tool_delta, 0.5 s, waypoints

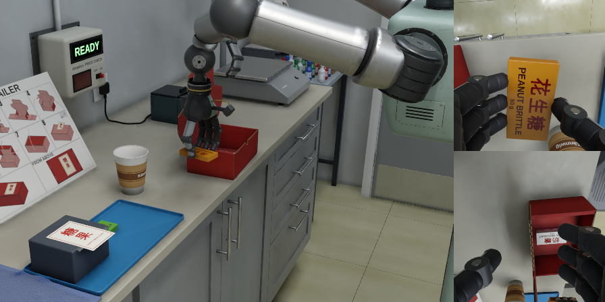R -11 462 1804, -7 97 -25, 94 -2 -34, 56, tips 0 -37 145, 23 36 147, 0 36 147, -23 36 147. L -59 571 1424, 0 100 -2, -53 -2 -85, 41, tips 0 31 145, 23 -28 147, 0 -29 147, -23 -28 147. Base. Camera 1598, 1 37 93, 100 -2 0

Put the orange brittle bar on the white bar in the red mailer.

R501500500500500500501t500500500i500499500m500500500r500500500 L442318505500499476486t500488497i500507498m500505498r500507498 B500500500
